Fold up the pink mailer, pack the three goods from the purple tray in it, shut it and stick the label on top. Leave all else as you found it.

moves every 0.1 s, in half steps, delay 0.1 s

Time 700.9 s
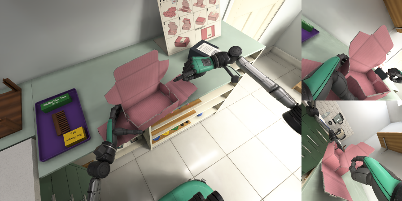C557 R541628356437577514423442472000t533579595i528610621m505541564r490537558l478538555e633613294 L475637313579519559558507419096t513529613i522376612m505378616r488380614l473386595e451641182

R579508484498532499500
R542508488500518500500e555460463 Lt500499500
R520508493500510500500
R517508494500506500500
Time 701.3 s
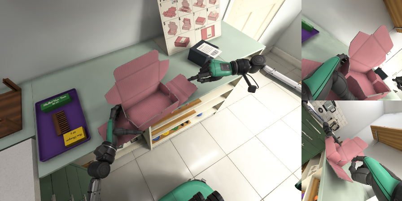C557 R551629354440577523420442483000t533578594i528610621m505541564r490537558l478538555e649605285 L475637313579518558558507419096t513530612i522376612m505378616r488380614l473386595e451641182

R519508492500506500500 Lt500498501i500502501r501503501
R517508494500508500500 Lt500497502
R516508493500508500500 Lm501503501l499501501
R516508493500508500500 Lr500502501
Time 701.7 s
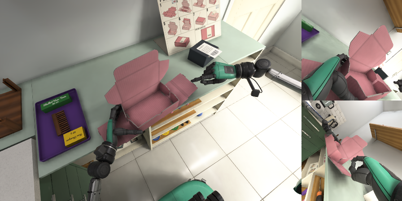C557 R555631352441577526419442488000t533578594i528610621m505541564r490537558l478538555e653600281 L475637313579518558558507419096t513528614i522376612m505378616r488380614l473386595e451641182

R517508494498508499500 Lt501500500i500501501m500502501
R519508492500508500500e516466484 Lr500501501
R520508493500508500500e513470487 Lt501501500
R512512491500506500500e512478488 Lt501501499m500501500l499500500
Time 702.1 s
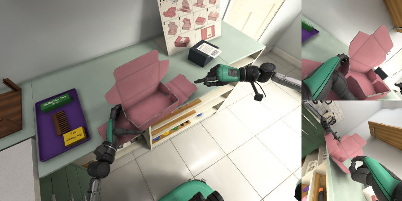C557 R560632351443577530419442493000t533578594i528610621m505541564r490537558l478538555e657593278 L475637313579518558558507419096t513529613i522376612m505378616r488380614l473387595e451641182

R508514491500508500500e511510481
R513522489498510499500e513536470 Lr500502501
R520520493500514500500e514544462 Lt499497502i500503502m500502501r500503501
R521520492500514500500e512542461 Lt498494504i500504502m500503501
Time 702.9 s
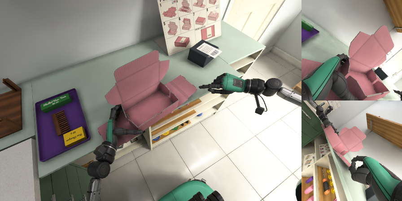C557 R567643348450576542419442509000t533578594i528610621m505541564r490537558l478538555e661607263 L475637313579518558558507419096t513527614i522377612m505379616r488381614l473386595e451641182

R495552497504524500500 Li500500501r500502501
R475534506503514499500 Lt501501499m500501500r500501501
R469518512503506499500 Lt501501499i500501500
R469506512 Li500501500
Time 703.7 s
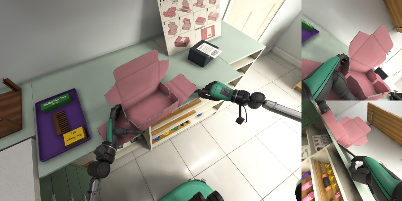C557 R559651350455574550421441517000t533578594i528610621m505541564r490537558l478538555e658610267 L475637313579519558558507419096t513529613i522376612m505378616r488381614l473386595e451641182

Lt498496502
Lt499498501i500502501m500503501r501504502
R498498503499498502500 Lt501500500i500501501m500502501
R492482509496486507500e487528502 Lr500503501l498500500
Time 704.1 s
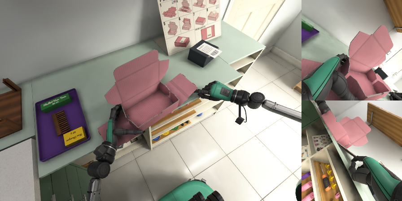C557 R558650350453574548422440516000t533578594i528610621m505541564r490537558l478538555e658610267 L475637313579518558558507419096t513528614i521376612m505378616r488380614l473386595e451641182

R488468516495472513500e476542513 Li500501501
R482468526493462512500e459544538 Lt501501500m500502501
R476472537492456509500i501500501e438548561 Lt501501499r500502501l499500500
R469474544495454504500
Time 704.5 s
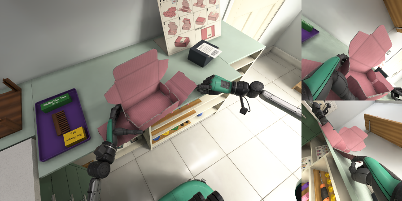C557 R552644356436572528424435496000t533578594i529611621m505541564r490537558l478538555e649620275 L475637313579518558558507419096t513530613i521375612m505378616r488380614l473387595e451641182

R462474547499456502500i500499500 Lm500502500
R457470549503458499500
R453470544504460498500
R449466535507462497500i500501500 Lt500499501i500502501
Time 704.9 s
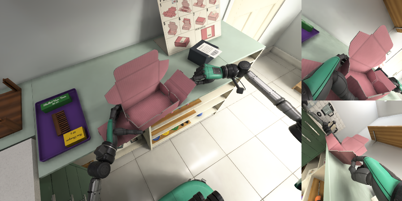C557 R542638364431572508429435471000t533578594i529609621m505541564r490537558l478538555e627622293 L475637313579519559558507419096t513530612i521375612m505378615r488380614l473387595e451641182

R449464523508466498500
R453464505508474498500 Li500502501m500502501r500503501
R457466490506484494500
R459470483504490493500 Lr500502501
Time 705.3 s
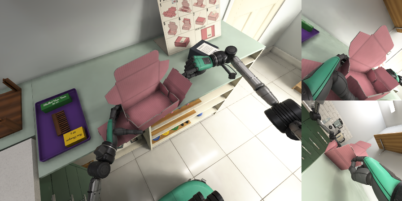C557 R533632364432573500434439456000t533578594i529609622m505541564r490537558l478538555e612617302 L475637313579519559558507419096t513529613i521376612m505378616r488381614l473387595e450641182

R460474478503494495500i500501499
R459482475503496495500i500502499 Lr500501501
R461488476502498497500e503498499
R476494486501500498500 Lm500501500r500502501
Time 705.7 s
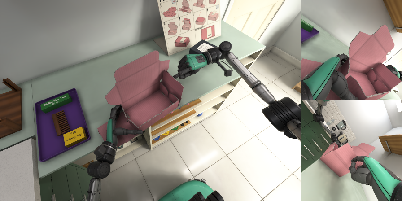C557 R524627358435576499434443452000t533578594i529609622m505541564r490537558l478538555e611616303 L475637313579518558558507419096t513529613i521376613m505378616r488380614l473387595e451641182

Ri500502499
Ri500502499 Lt501500499
R499500502 Lt501500500
Lm500501501
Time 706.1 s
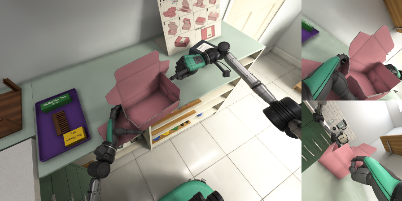C557 R524627358435576499433442452000t533578594i529610621m505541564r490537558l478538555e611616303 L475637313579518559558507419096t513531612i521377613m505379616r488380614l473387595e451641182

Lt499496502i500502501m500502501r501503501
R498500503 Lt498494503i500503501m500503501r501504502
R497500505 Lt498497501i500502501
Lt500498501m500503502l499501501
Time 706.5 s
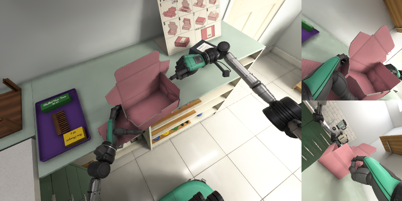C557 R524627359435576499434442452000t533578594i529611621m505541564r490537558l478538555e610616303 L475637313579518559558507419096t513527614i521378613m505379616r488381614l473387595e451641182

R497500501 Lt501500501r500503501
Lt501500500i500501501m500502501
Lt501501500r500502501
Rt500499501i500499501
Rt499490511i498499501m500498506r500499502 Lt501500500
Rt496468526i496497502m500504531r500497517l501496508 Lm500501501
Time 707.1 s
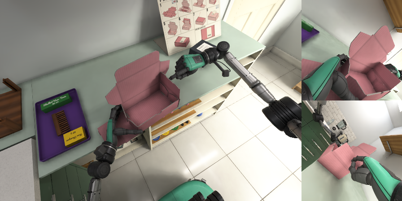C557 R524627359435576499434442452000t533576597i528610622m505540566r490537559l478538555e610616303 L475637313579518559558507419096t513528614i521377613m505379617r488381614l473387596e451641182

Rt489433530i494496503m499527553r498516551l500499532
Rt486426517i495494503m499559550r497555559l497527551
Rt487444502i497498501m499554527r497570539l492565538
Rt492472495i498500500r499552510l494560514
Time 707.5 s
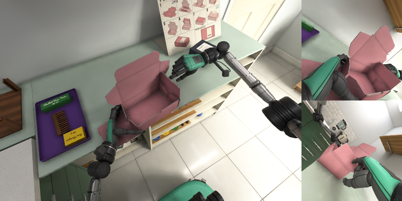C557 R524627358435576499434442452084t519499626i522604625m504590626r487584623l475566609e610616303 L475637313579518559558507419096t514528614i521377613m505379617r488381614l473387596e451641182

Rm500517499l498534495
Rr500507498l501510496
Rl501509496
Rl501508496 Lm500501500
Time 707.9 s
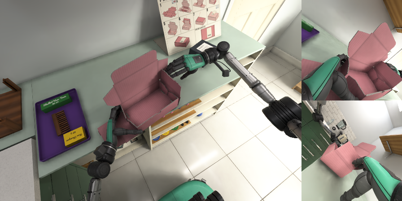C557 R524627359435576500433442453096t515488623i521606624m504606625r487607621l472599605e610616303 L475637313579518559558507419096t514528614i521377613m505379617r488381614l473387596e451641182

Rl500508495 Lt501500500
Rl500508495
hold
Rl499506496 Lt501500500r500502501
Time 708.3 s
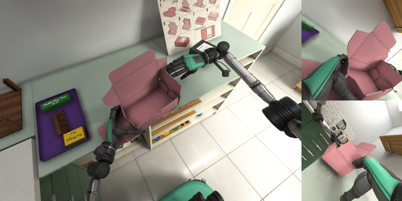C557 R524627359435576499433442453096t515488623i521606624m504606625r487607621l472607601e610616303 L475637313579518558558507419096t514528614i521376613m505379617r488380614l473388596e451641182

hold
Rl500502499
Rl500501499
Ri501501500
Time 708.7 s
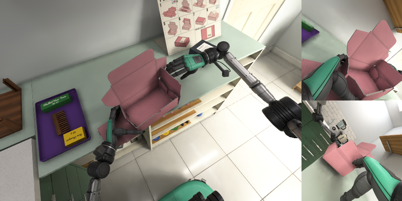C557 R524627359435576499434442453096t515488623i521605624m504606625r487607621l472608600e610616303 L475637313579518558558507419096t514528614i521376613m505379617r488380614l473388596e451641182

Rl499501499
Rl499500500
Rl500500501
hold
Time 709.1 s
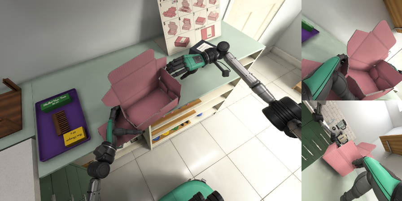C557 R524627359435576499434442453096t515488623i521605624m504606625r487607621l471607600e610616303 L475637313579518558558507419096t514528614i521376613m505379617r488380614l473388596e451641182

hold
Rl500499501
Ri501503499l500499500
hold
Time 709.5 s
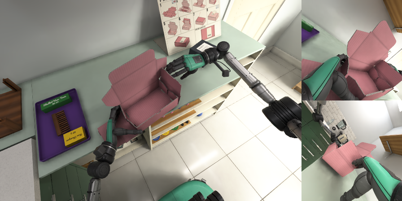C557 R524627359435576500434442453096t515488623i522605624m504606625r487607621l472604602e610616303 L475637313579518558558507419096t514528614i521376613m505379617r488380614l473388596e451641182

Ri500503499l501499500
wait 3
Rl500499501
Rl500498501
Rl500498502
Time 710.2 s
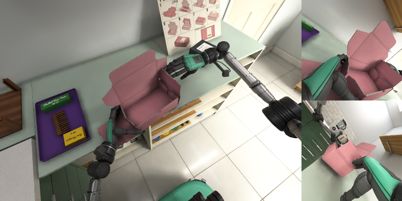C557 R524627359435576500434442452096t515488623i521606624m504606625r487607621l473601603e610616303 L475637313579518558558507419096t514528614i521376613m505379617r488380614l473388596e451641182

Rl501496502
Rl500499501
R500504500l499503499
R500514500i499501500l499505498
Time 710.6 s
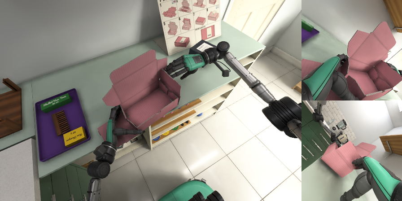C557 R524628358435576500434442452096t515488623i521607624m504606625r487607621l472601604e610616303 L475637313579519558558507419096t514528614i521377613m505379617r488380614l473388596e451641182

R500520500l499504498
R499522497i500499500l500504498
R499518497
R498510499
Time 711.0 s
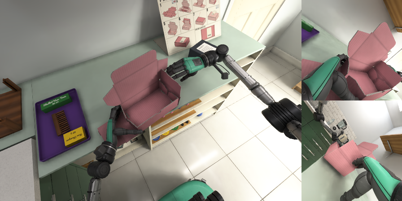C557 R524632358434576499434442453096t515488623i520605624m504606625r487607621l472604602e611617302 L475637313579519558558507419096t514528614i521377613m505379617r488380614l473387596e450641182

Ri501501500
hold
hold
Ri501500499
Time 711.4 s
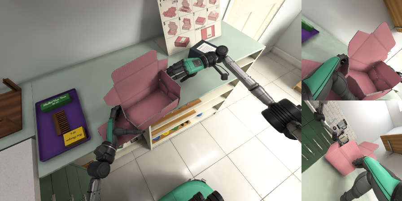C557 R524632358435576499434442453096t515488623i520606624m504606625r487607621l472604602e611618302 L475637313579519558558507419096t514528614i521377613m505379617r488380614l473387596e450641182

Ri501499500l499502499
Ri501499500
Ri501497501
R506502506i501496501
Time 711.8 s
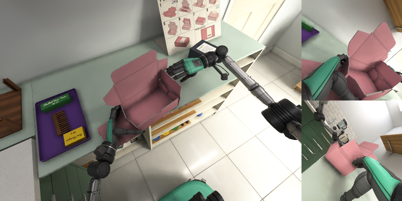C557 R524632358435576499434442453096t515488623i521604624m504606625r487607621l472606602e611618302 L475637313579519558558507419096t514528614i521377613m505379617r488380614l473387596e450641182

R521504515501498498500i500495502
R535504523500498500500i500499500l500499501 L501510503498502496500
R540502526499498502500i499504499 L502510504497502498500
R538500525497500505500i499506498 L502512504496500500500
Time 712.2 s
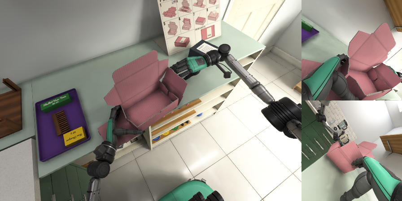C557 R532632363434575498435441452096t515488623i521603625m504606625r487607621l471605602e609615303 L475637314579520558558507419096t515528614i522377613m505379617r488380614l473387596e450641182

R532494524492500509500 L501512505496500500500
R518486513491500511500i500502500 L501512505m499501500l499500500
R491482495 L500512504497502498500
R469482482501500498500
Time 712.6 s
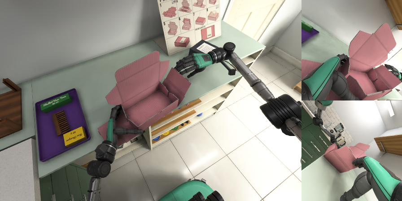C557 R534630365430571495438435455096t515488623i521606624m504606625r487607621l471605602e608614304 L475638314578522558558507419096t516528614i522377613m504379617r488381614l474388596e450640183

R461484476504500493500
R461488476505500491500
R461488476505500491500e511500497
R467492480505500491500
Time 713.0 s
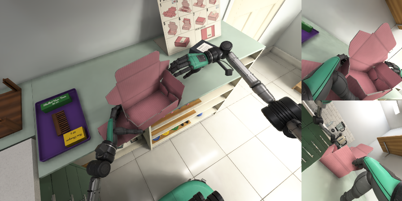C557 R525626358434575498434442452096t515488623i521605624m504606625r487607621l471605602e610616303 L475638314578523558558507419096t516528614i521377613m504379616r488381614l474388596e450640183

R483496490l501500500
hold
hold
hold
Ri500502499
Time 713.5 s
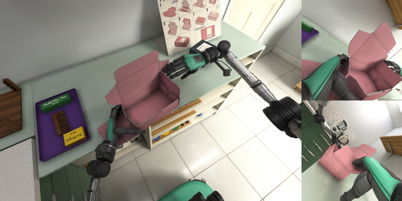C557 R524626358435576499434443452096t515488623i521605624m504606625r487607621l472605602e611616303 L475638314578523558558507419096t516528614i522377613m504379616r488381614l474388596e450640183

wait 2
Ri501502499
hold
R497500501 Lt499500500i500501500r500501500
R494498499i500499500 Lt499500500i500501500m500501500r500501500l499500500
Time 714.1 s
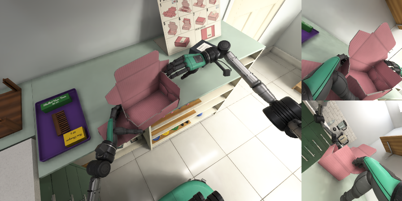C557 R524626357435576499434443452096t515488623i521606624m504606625r487607621l472605602e611616303 L475638314578523558558507419096t516528614i522377613m504379616r488380614l474388596e450640183

R490498497t500502501i500495502m500497500r500497500l500498501 Lt500501499i500499499m500499499r500499499l500499499
R485500493i500493502 L501510503t500502499i500498499m500498499r500498499l500498499
R483502490t500505501i500495502m500496500r500495500l500497502 Lt500502499i500498499m500498499r500498499l500498498
R481502489t500507502m500500501 Li500499499m500499499
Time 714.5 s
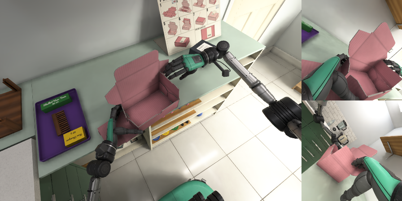C557 R521626355435576499434443452094t515492624i521599626m504603625r487602621l472602604e610616302 L475638314579523558558506419096t516531612i522375611m504377615r488378613l474387595e450640183

R481500489t500513503i500496501m500498501r500495500l500496502 Lm500499499
R479500488t500522503i500491501m500495501 Ll500498498
R478502487t501523501i500490501m500494500r500496500l500497502 Ll500498499
R475506487502500497500t501529498i500486501m500492500 Ll501499499
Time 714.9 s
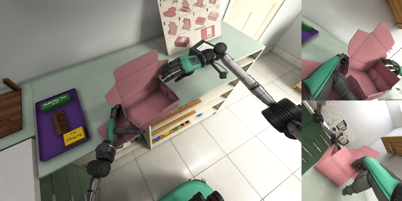C557 R518625353435576499434442452067t515513627i521590627m504599626r487598621l472599605e610617302 L475638314579523557558507419096t516531612i522375611m504376614r488378613l473386595e450640183

R475510487503500495500t501516498i500491500m500495500r500497500l500498501 Ll501499499
R476512486503500495500t499482498i501501498m500495500r500486500l500494502 Ll501499499
R476516486503500495500t499479499i501503497m500492499r500490500l500493503
R476518486504500493500t499482498i501508497m500496499r500497500l500497501
